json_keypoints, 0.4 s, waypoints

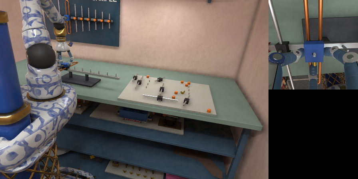R 457 169 105, -1 0 -100, -59 -81 0, 39, tips 0 -26 146, 26 15 146, -23 14 146. Base. Camera -607 -553 500, 89 20 -41, 25 -97 6
{"arm": {"points": [457.5, 168.4, 224.6, 474.0, 192.7, 104.6, 439.3, 144.8, 104.7], "thumb": [0.0, -25.9, 146.3], "index": [25.9, 14.7, 145.5], "middle": [-23.4, 13.5, 146.5]}, "base": [0.0, 0.0, 0.000]}

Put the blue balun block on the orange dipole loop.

{"arm": {"points": [457.6, 168.5, 225.3, 473.0, 191.3, 105.3, 440.4, 146.3, 105.4], "thumb": [0.0, -26.0, 146.2], "index": [25.5, 14.2, 145.6], "middle": [-23.4, 13.0, 146.5]}}
